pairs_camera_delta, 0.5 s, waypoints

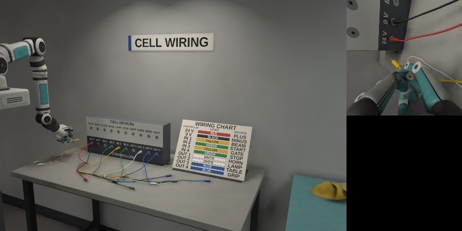R -650 164 1838, 41 58 70, -82 57 0, 17, tips 0 28 99, 4 -5 142, -7 -11 121, -7 3 142, -26 -8 109. Base. Camera 643, 1 -98 -20

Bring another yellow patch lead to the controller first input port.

position x=+113 y=+2 z=-74 rotation rx=+0.4 ry=-8.2 rz=-1.8 grip=-3 thumb thumb_x=+0 thumb_y=-1 thumb_z=+1 index index_x=-9 index_y=+4 index_z=-6 middle middle_x=-2 middle_y=-2 middle_z=-3 ring ring_x=+7 ring_y=-4 ring_z=-5 little little_x=+0 little_y=+0 little_z=+0 | base forward=+0 left=+0 turn_left=+0.0
